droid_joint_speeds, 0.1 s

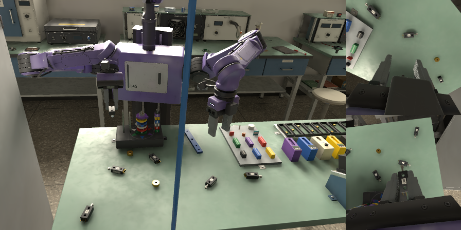R joints 102 50 106 137 41 109 35, 420 -88 220, 61 17 -78, 29 -96 3, 21. L joints 147 43 39 90 -20 -104 98, 520 301 218, 0 0 -100, 62 -79 0, 52. Torso joints 621. Base. Camera 1267 162 698, -86 -2 -51, -6 100 5

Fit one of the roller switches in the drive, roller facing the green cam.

[-0.61, 0.45, 0.54, 0.07, 1.02, -0.84, -1.42, 1.00, 0.00, 0.00, 0.00, 0.01, -0.01, 0.01, 0.00, 0.45, 0.004, 0.000, 0.000, 0.00]
